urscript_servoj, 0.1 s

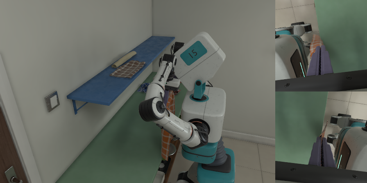R joints 140 34 -74 111 142 -109 2, 235 -121 402, 9 0 -100, -100 0 -9, 3. L joints 142 34 -78 110 143 -107 -1, 237 115 401, 8 0 -100, 100 -1 8, 2. Torso joints 294. Base. Camera -14 1103 999, 33 -83 -44, -93 -35 -4
servoj([2.4409, 0.5967, -1.3002, 1.9331, 2.4850, -1.9038, 0.0276]) # right
rq_move(249) # right
servoj([2.4830, 0.5894, -1.3575, 1.9220, 2.4954, -1.8714, -0.0195]) # left
rq_move(252) # left
set_torso([0.294])
set_base([0.000, 0.000, 0.0000])

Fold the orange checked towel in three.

servoj([2.4410, 0.5972, -1.2999, 1.9330, 2.4853, -1.9048, 0.0276]) # right
rq_move(245) # right
servoj([2.4832, 0.5893, -1.3575, 1.9220, 2.4956, -1.8725, -0.0194]) # left
rq_move(255) # left
